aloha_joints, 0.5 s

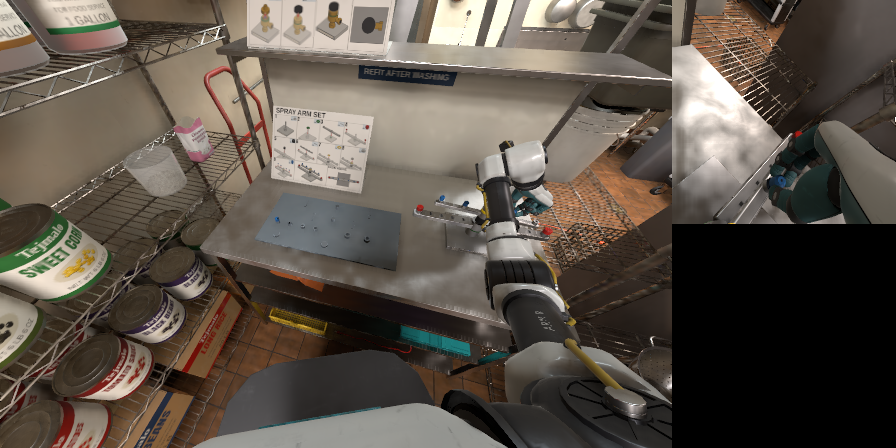R joints 41 35 61 -10 -97 74, 478 -622 1028, 3 1 -100, -14 -99 -1, 5, tips 15 36 124, 24 57 125, 5 55 125, -11 43 56, -22 42 51. Torso joints 425. Base. Camera 71 -16 1525, 65 -8 -76, -13 -99 0
[0.724, 0.607, 1.067, -0.168, -1.684, 1.300, 0.05, 0.015, 0.036, 0.124, 0.024, 0.057, 0.125, 0.005, 0.055, 0.125, -0.011, 0.043, 0.056, -0.022, 0.042, 0.051, 0.425, 0.000, 0.000, 0.000]

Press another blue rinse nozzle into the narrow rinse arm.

[0.716, 0.619, 1.054, -0.105, -1.668, 1.316, 0.00, 0.017, 0.051, 0.118, 0.022, 0.047, 0.121, 0.005, 0.048, 0.121, -0.011, 0.043, 0.056, -0.022, 0.042, 0.051, 0.424, 0.000, 0.000, 0.000]
